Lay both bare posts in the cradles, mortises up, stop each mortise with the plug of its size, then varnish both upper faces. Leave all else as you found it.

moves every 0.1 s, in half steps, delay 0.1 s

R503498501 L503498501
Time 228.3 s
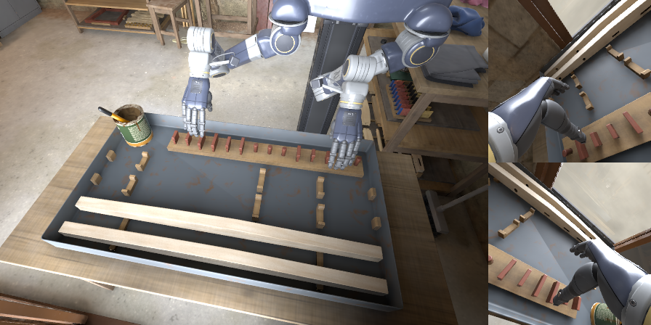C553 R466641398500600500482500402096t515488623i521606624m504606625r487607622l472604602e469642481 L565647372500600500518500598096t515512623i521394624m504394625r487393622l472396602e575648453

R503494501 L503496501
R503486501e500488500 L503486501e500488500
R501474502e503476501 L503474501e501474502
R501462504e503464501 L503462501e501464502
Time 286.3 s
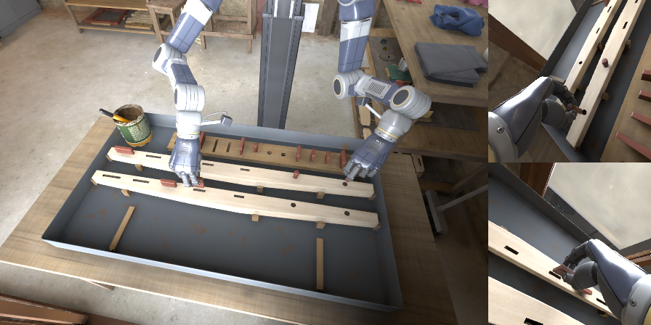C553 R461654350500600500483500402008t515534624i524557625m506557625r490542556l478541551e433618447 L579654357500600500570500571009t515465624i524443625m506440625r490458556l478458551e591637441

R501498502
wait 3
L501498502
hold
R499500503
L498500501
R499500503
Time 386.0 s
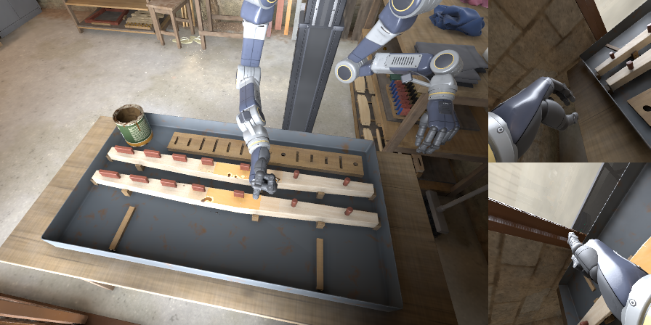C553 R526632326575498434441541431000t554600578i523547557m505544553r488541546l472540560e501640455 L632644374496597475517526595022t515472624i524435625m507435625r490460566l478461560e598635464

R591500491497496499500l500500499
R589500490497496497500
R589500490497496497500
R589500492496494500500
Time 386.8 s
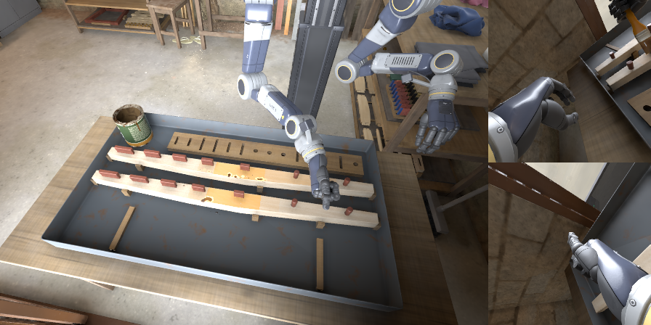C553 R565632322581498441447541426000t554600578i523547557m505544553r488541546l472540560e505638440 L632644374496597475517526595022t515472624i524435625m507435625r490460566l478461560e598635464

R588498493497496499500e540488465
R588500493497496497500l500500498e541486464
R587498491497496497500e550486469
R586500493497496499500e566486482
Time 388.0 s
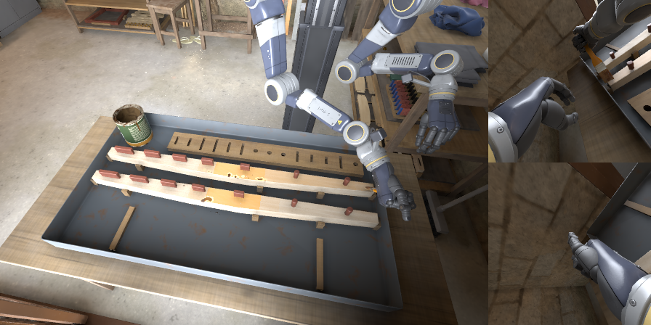C553 R606632317585498448453542422000t554600578i523547557m505544553r488541546l472540559e529631426 L632644374496597475517526595022t515472624i524435625m507435625r490460566l478461560e599636464

R476498503
R453498506497504497500
R443498508
R449498508496504500500
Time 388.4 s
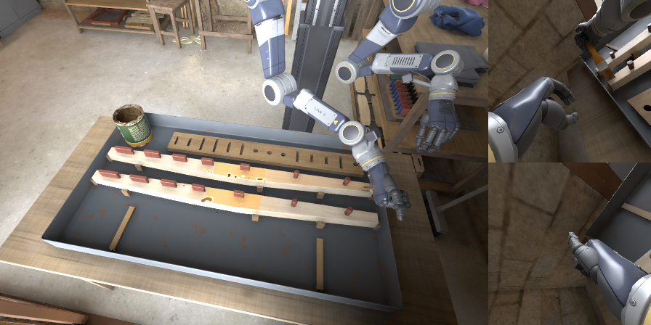C553 R601632318585498447453542423000t554600578i523547557m505544552r488541546l472539559e526632428 L632644374495597475517526595022t515472624i524435625m507435625r490460566l478461560e599636464

R482498503496502500500
R516500498
R541500494498498501500
R548498496497496499500
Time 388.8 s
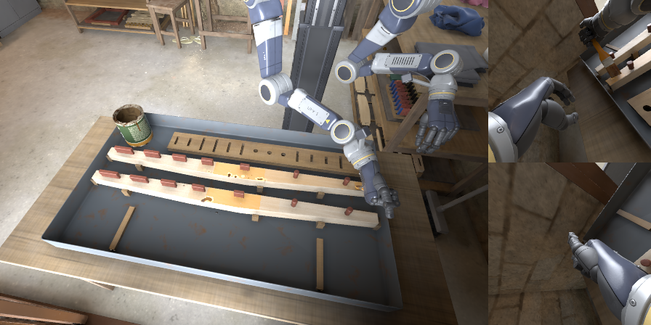C553 R598632318584497446452542423000t554600578i523547557m505544552r488541546l472539559e525633429 L632644374496597475517526595022t515472624i524435625m507435625r490460566l478461560e599636464

R519498499e525494503
R482498503496502500500e502506514
R445498509497504499500
R420498511497506499500
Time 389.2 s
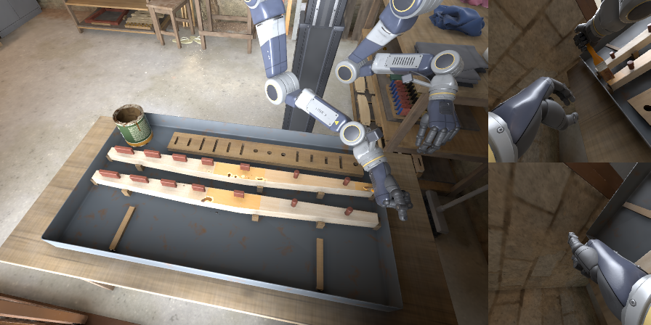C553 R603632317585498447453542422000t554600578i523547557m505544552r488541546l472539559e529632429 L632644374495597475517526595022t515472624i524435625m507435625r490460566l478461560e599635464

R409498511496506500500
R408498511496506500500
R408500513498506501500
R408502513498504501500
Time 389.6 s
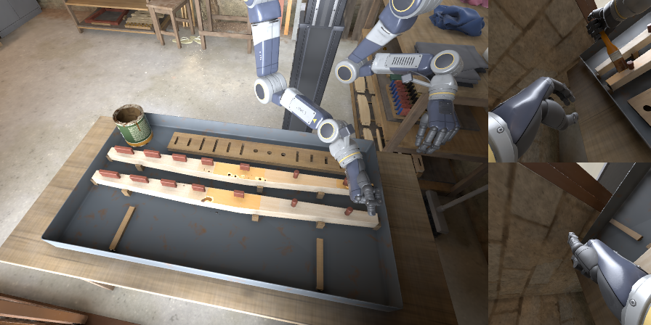C553 R585631319582497443450542424000t554600578i523547557m505544552r488541546l472539560e519636435 L632644374496597475517526595022t515472624i524435625m507435625r490460566l478461560e599636464

R408500513496504500500
R408500511496506501500
R408500513498506501500
R408500513498504501500
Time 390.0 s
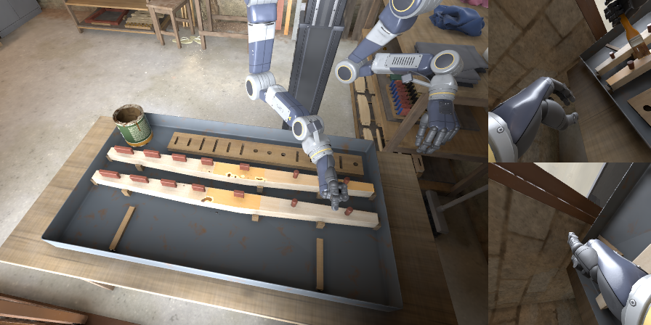C553 R565632322580497440446542427000t554600578i523547557m505544552r488541546l472539559e511639443 L632644374496597475517526595022t515472624i524435625m507435625r490460566l478461560e599636464

R410500513496504501500
R410498513496504500500
R411498514496506500500
R411500514496506501500
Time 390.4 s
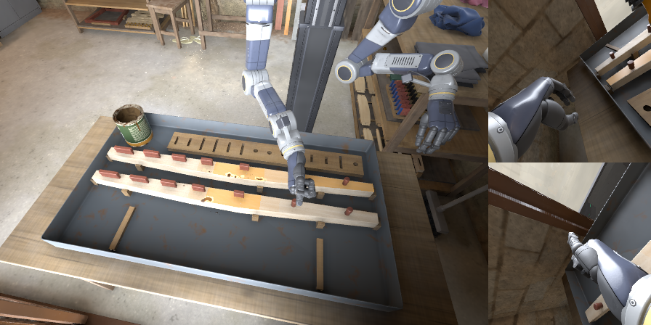C553 R546632324578497437444542429000t554600578i523547557m505544552r488541546l472539559e507640450 L632644374496597475517526595022t515472624i524435625m507435625r490460566l478461560e599636464

R411500514498504501500
R410498513496504501500
R413498514496504501500
R419498513496504501500
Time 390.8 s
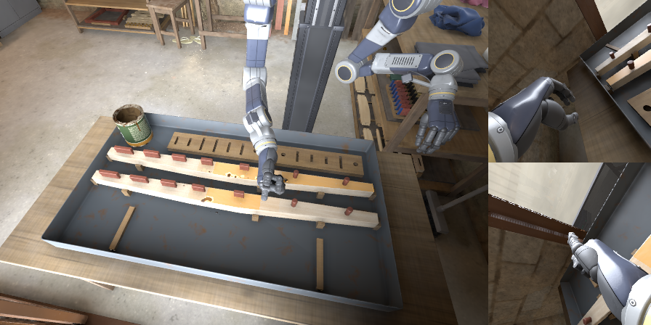C553 R526632326575497434441542431000t554600578i523547557m505544552r488541546l472539559e507641455 L632644374496597475517526595022t515472624i524435625m507435625r490460566l478461560e599636464

R437498510496504501500
R459496506
R479484502
R493468499
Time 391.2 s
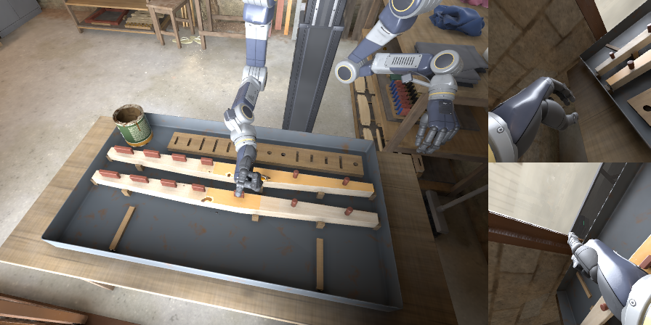C553 R512632328573497431439542433000t554600578i523547557m505544552r488541546l472539559e507641456 L632644374496597475517526595022t515472624i524435625m507435625r490460566l478461560e599636464

R500446496
R498434494
R487434499m500502500e479496476
R469440504
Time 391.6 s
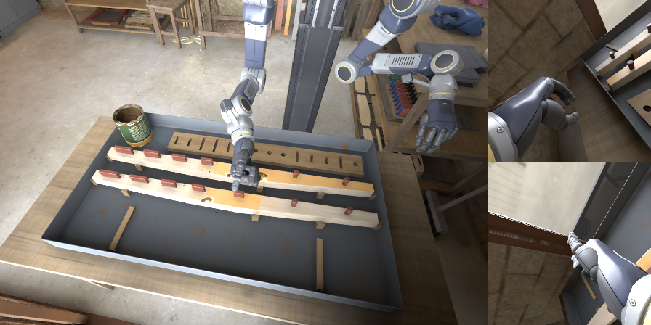C553 R511620327573497432439541432000t554600578i523546557m505544552r488541546l472540559e504640451 L632644374496597475517526595022t515472624i524435625m507435625r490460566l478461560e599635464

R442444511
R418448516
R400460519
R392472520
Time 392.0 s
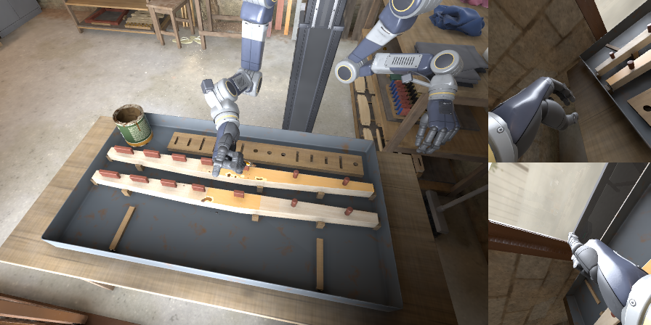C553 R499609329573497431438541433000t554600578i523546557m505544552r488541546l472540559e500639447 L632644374496597475517526595022t515472624i524435625m507435625r490460566l478461560e599635464

R388486522
R387494520
R387498520
R388498522
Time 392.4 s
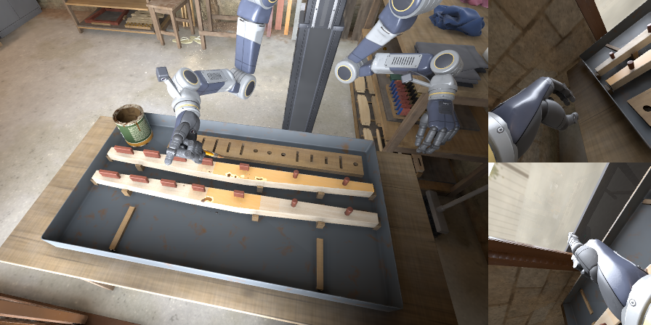C553 R474605333573496432439541432000t554600578i523546557m505544552r488541546l472540559e492637442 L632644374496597475517526595022t515472624i524435625m507435625r490460566l478461560e599635464

R391498523
R390498527499502503500
R391494544498508505500e455482501
R393490565495516509500e467490515
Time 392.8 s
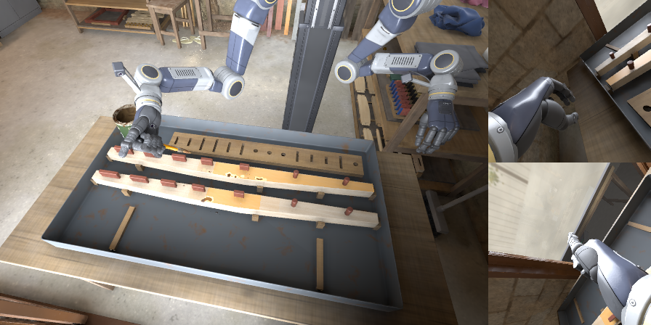C553 R449605338573497431438540432000t554600578i523546557m505544552r488541546l472540559e482632437 L632644374496597475517526595022t515472624i524435625m507435625r490460566l478461560e598635464

R398484589488522513500e486500525
R402480609483528518500e498508531
R404480621484530519500
R407480626484532519500
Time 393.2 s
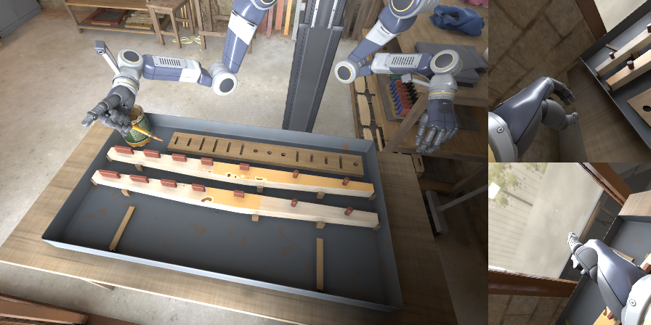C553 R422602360559497419422526443000t554600578i523546557m505544552r488541546l472540559e478632444 L632644374496597475517526595022t515472624i524435625m507435625r490460566l478461560e599636464

R408482626482532520500i500501500m500501501r500501503l500501500
R414486623482530520500i500500499m500501500r500501501l500500499
R421486614483528518500i500501500m500501501r500501502l500501500
R431488601484526515500i500500499m500501499r500501500l500500499
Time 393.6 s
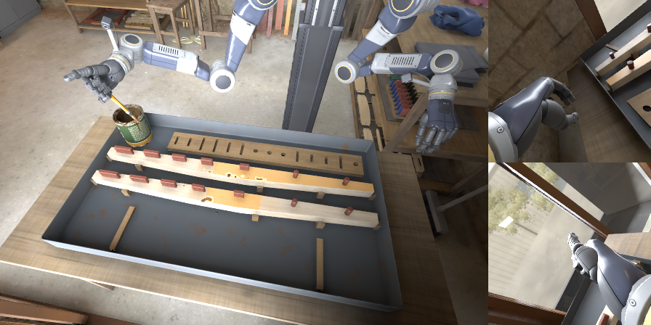C553 R400598387538493408408506461000t554600578i523546557m505544553r488541547l472540559e476632449 L632644374496597475517526595022t515472624i524435625m507435625r490460566l478461560e599636464

R452492573489520511500i500501498m500502499r500502498l500500498
R473494545494512507500
R491494521i500501500m500501501r500500502l500501500
Ri500501499m500501500r500501501l500500499
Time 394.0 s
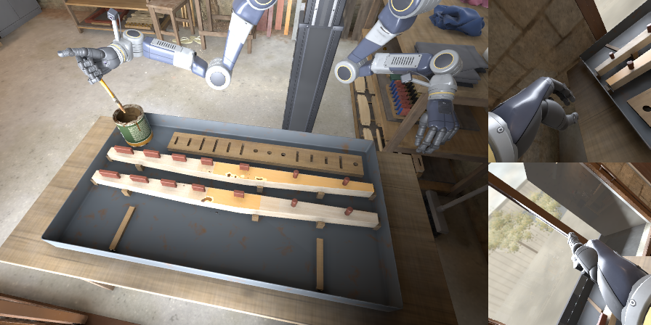C553 R390597400527489404404497473000t554600578i523546556m505544552r488542546l472539558e474632450 L631644374496597475517526595022t515472624i524435625m507435625r490460566l478461560e599636464

Rm500502500r500501499
hold
hold
R503498501
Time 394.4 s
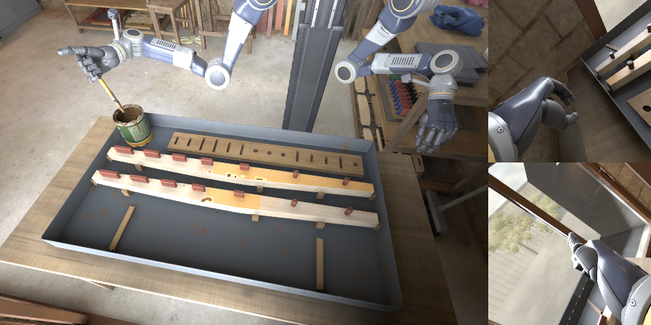C553 R390597401527489404404497473000t554600578i523546556m505544553r488542546l472539558e474632450 L632644374496597475517526595022t515472624i524435625m507435625r490460566l478461560e599636464

hold
R504498500
hold
hold
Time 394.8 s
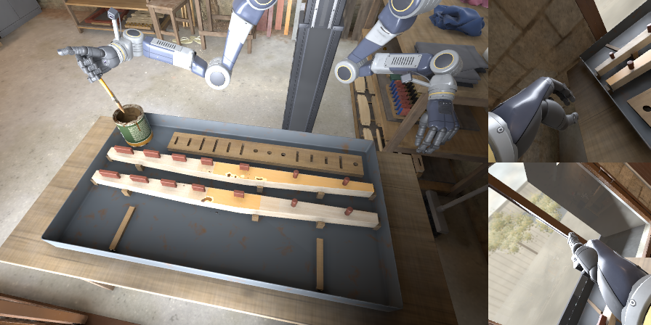C553 R390597401527489404404497473000t554600578i523546556m505544553r488542546l472539558e474632450 L631644374496597475517526595022t515472624i524435625m507435625r490460566l478461560e599636464

hold
R504514505502500499500
R507534508504500499500
R507558508
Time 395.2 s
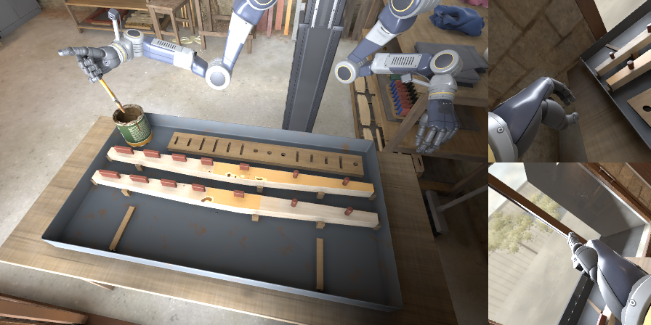C553 R391600401527490404404498473000t554600578i523546556m505544553r488542546l472539558e476633451 L632644374496597475517526595022t515472624i524435625m507435625r490460566l478461560e599636464

R507578506
R509592505
R509594505
R509586505
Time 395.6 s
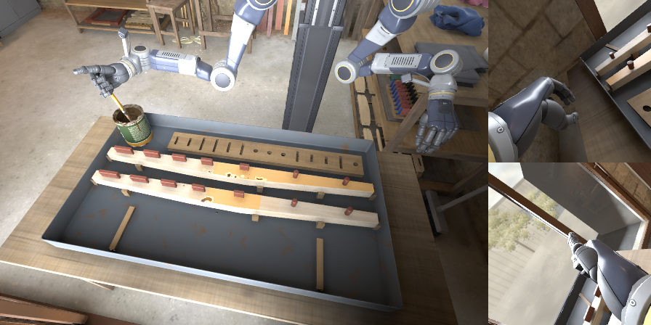C553 R392615402527490404404498473000t554600578i523546556m505544553r488542546l472539558e480634451 L632644374496597475517526595022t515472624i524435625m507435625r490460566l478461560e599636464

R507572506i500501500m500501501r500501502
R506542504
hold
R500476500r500501501
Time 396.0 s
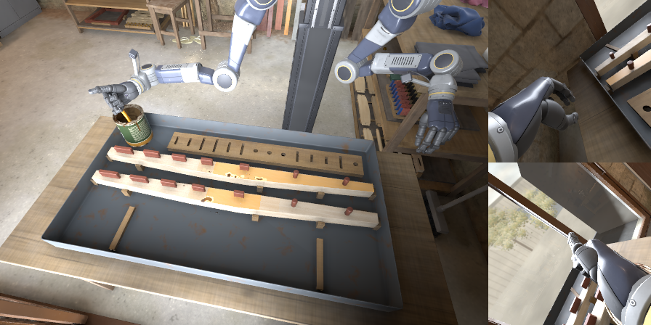C553 R393631403527490404404498473000t554600578i523546557m505544554r488542548l472539558e481635451 L631644374496597475517526595022t515472624i524435625m507435625r490460566l478461560e599636464

R497446499i501501498m500502498r500501498l499500499e498498505
R497420497r500501497e493496505
R497404499l500500499e487494501
R497400497i500501499
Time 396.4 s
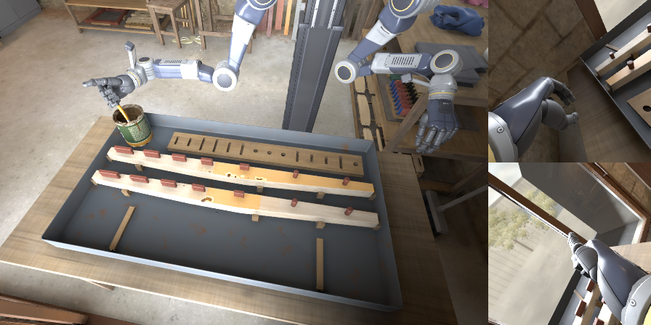C553 R392621402527490404404498473000t554600578i523546556m505544553r488542547l471539557e480635452 L632644374496597475517526595022t515472624i524435625m507435625r490460566l478461560e599635464

R499404492i500501500m500501501r500501502l500501500
R510422477501496497500
R525448462502492495500
R543474442504490494500
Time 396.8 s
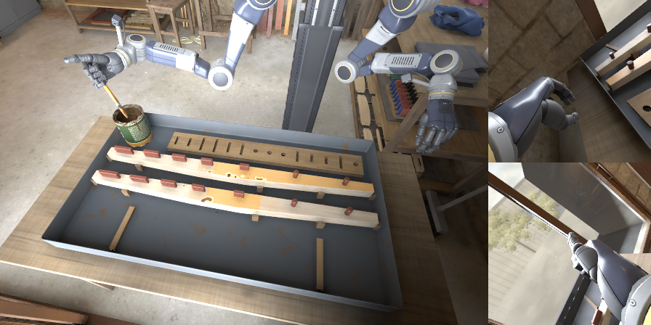C553 R392601399528491405404500472000t554600578i523546556m505544553r488542548l472540557e477633451 L631644374496597475517526595022t515472624i524435625m507435625r490460566l478461560e599635464

R558494420508486493500r500501501
R572502402509482490500i500502499m500502499r500501497l500500498
R584506386510480487500
R588508380510480487500
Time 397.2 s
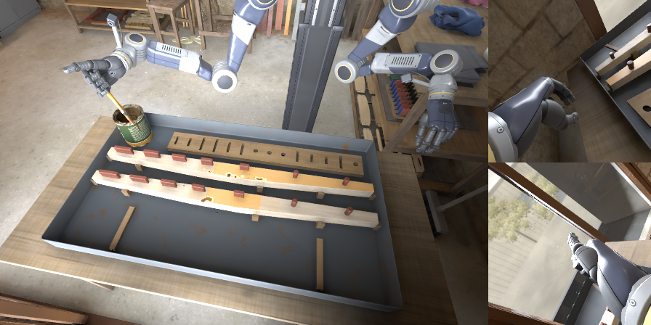C553 R405598382538494408408507462000t554600578i523546557m505544553r488542549l472540557e480634448 L632644374496597475517526595022t515472624i524435625m507435625r490460566l478461560e599635464

R588508382510480487500l500500499
R590508382512478487500l500500499
R592508381513478488500
R592508381513480488500l500500499e492490471
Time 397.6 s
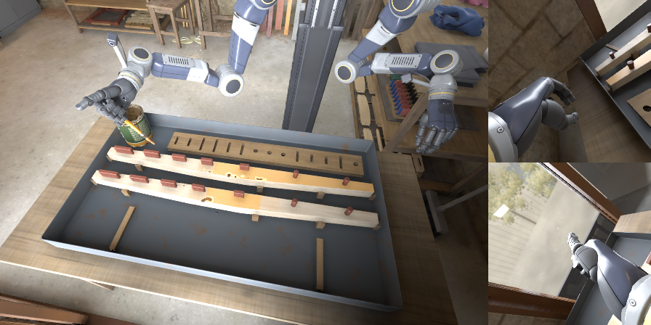C553 R425601355552496415417520448000t554600578i523546556m505544553r488542547l472539555e483634443 L632644374496597475517526595022t515472624i524435625m507435625r490460566l478461560e599635464

R593508383512480487500e488486466
R594510385510480487500l500500499
R597510387511480489500
R600508401509484490500l500500499
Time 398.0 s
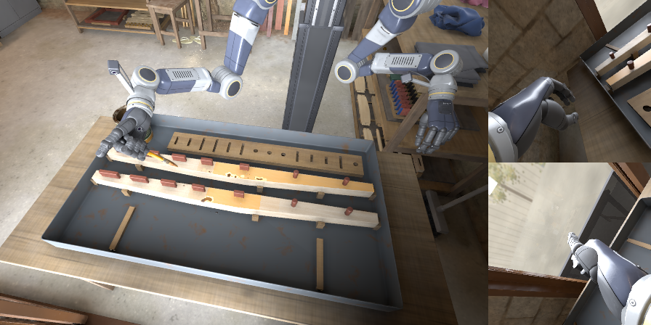C553 R446603328565498424429533438000t554600578i523546556m505544553r488542547l472539554e481631435 L632644374496597475517526595022t515472624i524435625m507435625r490460566l478461560e598635464

R601508418508488493500
R603504439506492493500l500500499
R605502455505494496500
R606508470l500500499
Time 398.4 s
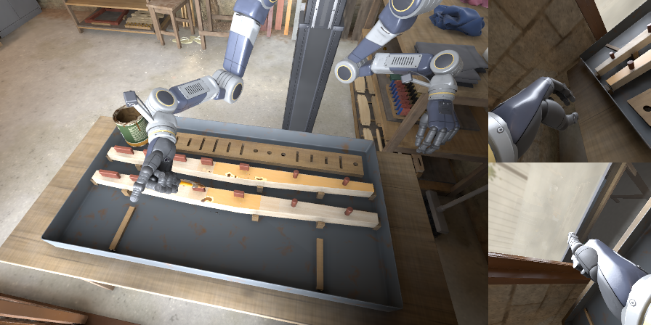C553 R469605309573497431438541433000t554600578i523546556m505544553r488542547l472539553e483628426 L632644374496597475517526595022t515472624i524435625m507435625r490460566l478461560e598635464

R606516479
R604528484l500500499e532516511
R598540486
R584544488l500500499
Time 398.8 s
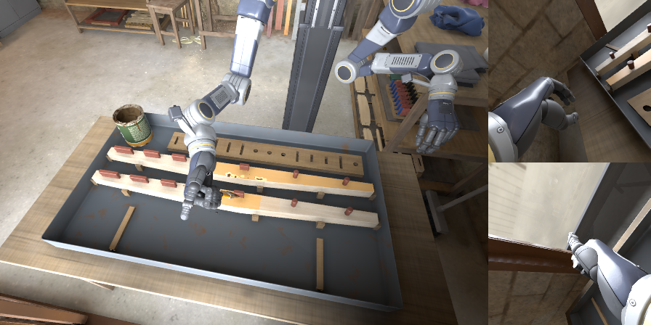C553 R492609303574498432439542433000t554600578i523546556m505544553r488542547l472539552e491631426 L632644374496597475517526595022t515472624i524435625m507435625r490460566l478461560e598635464

R565542491
R543532495l500500499
R525520498
R511508500
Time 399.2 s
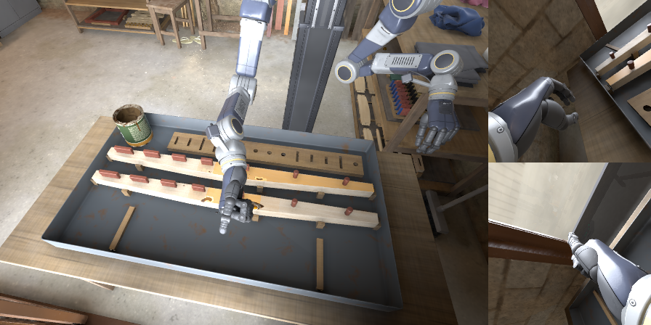C553 R507618300574498432439542433000t554600578i523546556m505544553r488542547l472539552e496633428 L632644374496597475517526595022t515472624i524435625m507435625r490460566l478461560e598635464

Rl500500499
R499498503
hold
Rl500500499
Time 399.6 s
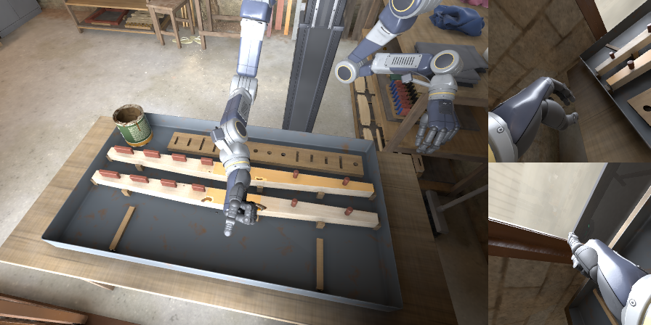C553 R509620300574498432439542433000t554600578i523546557m505544553r488542547l472539551e497633428 L632644374496597475517526595022t515472624i524435625m507435625r490460566l478461560e598635464

hold
R499498503
R497498503l500500499
hold
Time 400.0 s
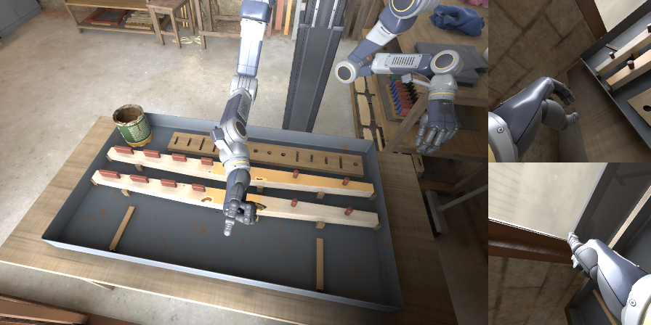C553 R509620300573498432439542433000t554600578i523546557m505544553r488542547l472538550e497633428 L632644374496597475517526595022t515472624i524435625m507435625r490460566l478461560e598635464

hold
hold
R502510506l500500499
R504524509
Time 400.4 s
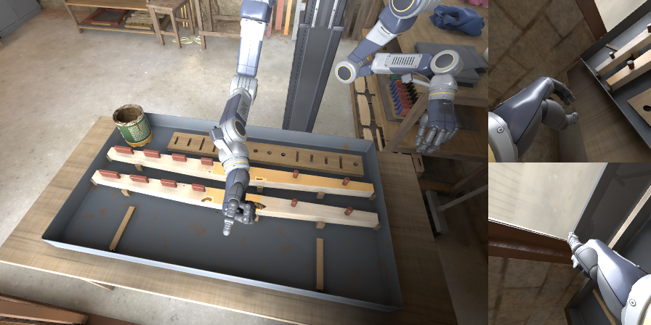C553 R508620300573498432439542433000t554600578i523546557m505544553r488542547l472538549e497633428 L632644374496597475517526595022t515472624i524435625m507435625r490460566l478461560e598635464

R503540514
R504548516500498500500
R502538510l500500499
R505524502
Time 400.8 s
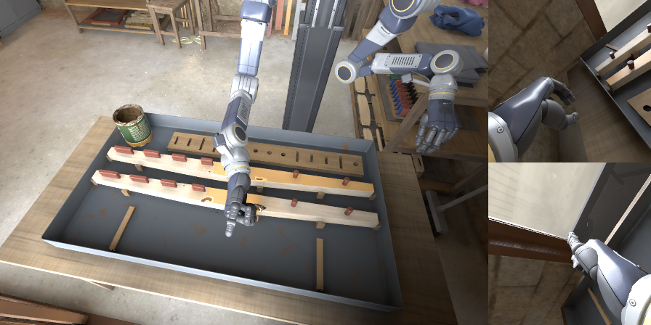C553 R509628303574498433440542432000t554600578i523546557m505544553r488542547l472538549e498635432 L632644374496597475517526595022t515472624i524435625m507435625r490460566l478461560e598635464

R524514495500498500500
R548508491500496500500l500501499
R575506489499496498500i500501498
R597502489499494498500
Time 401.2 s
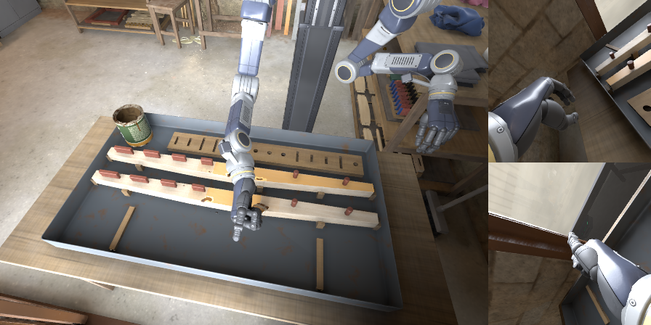C553 R514631302575498434441542431000t554600578i523547557m505544553r488542546l472538547e498635431 L632644374496597474517526595022t515472624i524435625m507435625r490460566l478461560e598635464

R606500490497494499500l499501499
R606500490497496499500
R608500489497494499500
R608500489497494499500l500501499
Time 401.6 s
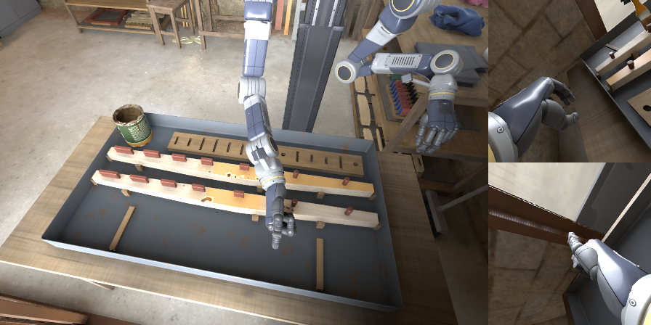C553 R536632299578499437444543429000t554600578i523547557m505544553r488542546l471538546e505634427 L632644374496597475517526595022t515472624i524435625m507435625r490460566l478461560e598635464

R606500490497496499500
R606500490495494498500
R606498490495494498500
R604500490497496499500l500501499
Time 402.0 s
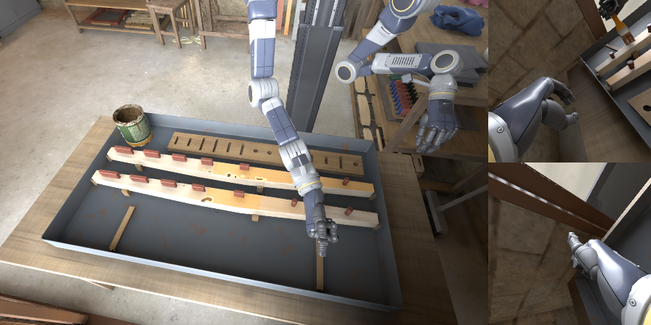C553 R559632296581498442448543426000t554600578i523547557m505544553r488541546l472538546e514631421 L632644374496597475517526595022t515472624i524435625m507435625r490460566l478461560e598635464

R606500490497494499500
R606500490497494499500
R601500489497496499500
R598500493497496499500
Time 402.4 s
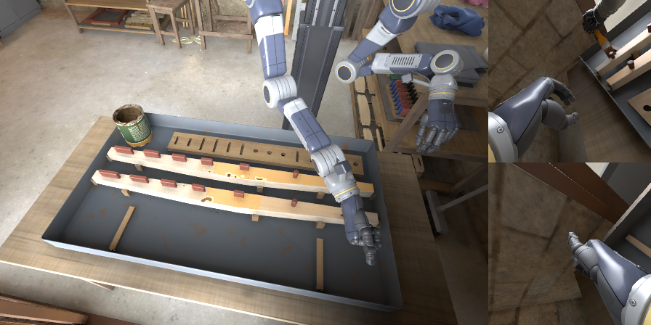C553 R582632293584499446451543424000t554600578i523547557m505544553r488541546l472539545e528624415 L632644374496597475517526595022t515472624i524435625m507435625r490460566l478461560e598635464

R580500496497496497500
R553498498
R499498503
R455500507497502499500
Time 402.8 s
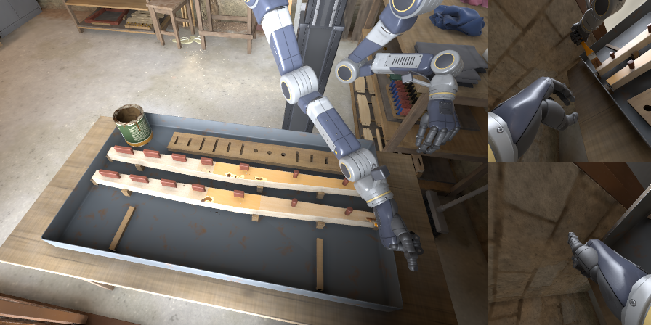C553 R600632291586498449454543422000t554600578i523547557m505544553r488541546l472539545e540615410 L632644374496597475517526595022t515472624i524435625m507435625r490460566l478461560e598635464

R447500508497504499500
R466500507
R509500501
R544500497498498501500
